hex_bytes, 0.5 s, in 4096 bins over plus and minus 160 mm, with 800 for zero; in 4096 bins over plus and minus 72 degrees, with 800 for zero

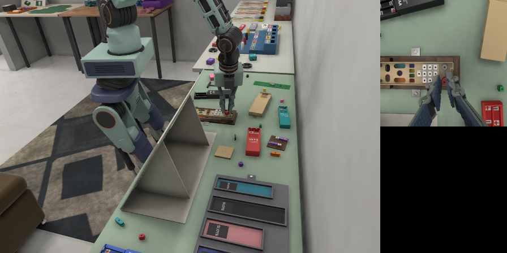R 108 529 899, 1 98 21, 100 0 -2, 12. Base. Camera 588, -3 56 83, 100 6 0

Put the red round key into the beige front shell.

7E38048588048007EEEEE800800800
